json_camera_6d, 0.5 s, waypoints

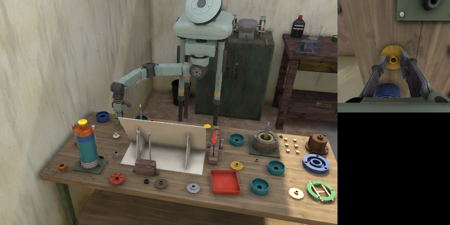R -325 52 2016, 0 85 53, -21 52 -83, 34. Base. Camera 1142, 0 -85 -53
{"arm": {"position": [-0.325, 0.052, 2.016], "rotation": [0.977, 0.111, -0.184, -0.215, 0.518, -0.828], "gripper": 0.034}, "base": [0.000, 0.000, 0.000]}

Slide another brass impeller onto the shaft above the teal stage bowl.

{"arm": {"position": [-0.325, 0.052, 2.016], "rotation": [0.977, 0.111, -0.184, -0.215, 0.518, -0.828], "gripper": 0.016}, "base": [0.000, 0.000, 0.000]}
